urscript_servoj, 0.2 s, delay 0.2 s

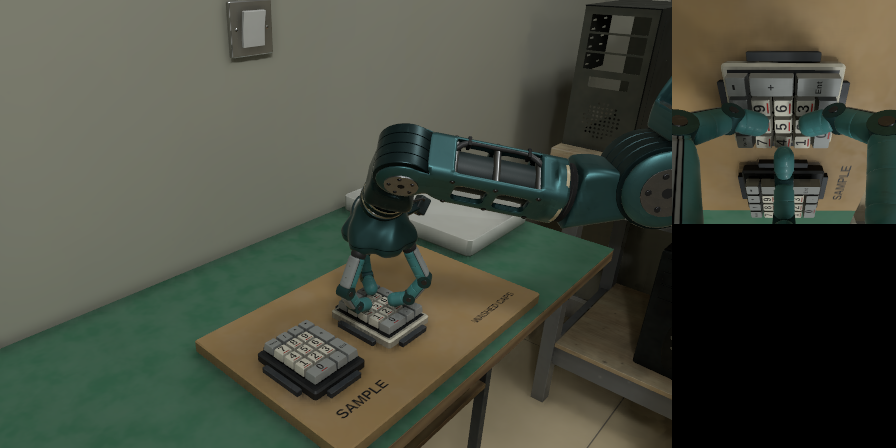R joints -12 17 83 -37 -85 -113, 507 24 914, 0 0 -100, -55 83 0, 30, tips 0 -23 137, 20 11 137, -20 12 137. Torso joints 814. Base. Camera 361 683 1350, 27 -86 -43, -95 -30 0
servoj([-0.2124, 0.2988, 1.4487, -0.6469, -1.4762, -1.9730])
rq_move(204)
set_thumb([0.000, -0.023, 0.137])
set_index([0.020, 0.011, 0.137])
set_middle([-0.020, 0.012, 0.137])
set_torso([0.814])
set_base([0.000, 0.000, 0.0000])

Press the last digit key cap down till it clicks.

servoj([-0.2129, 0.2975, 1.4728, -0.6461, -1.4935, -1.9862])
rq_move(207)
set_thumb([0.000, -0.022, 0.137])
set_index([0.019, 0.011, 0.136])
set_middle([-0.019, 0.011, 0.136])
set_base([0.000, 0.000, 0.0002])
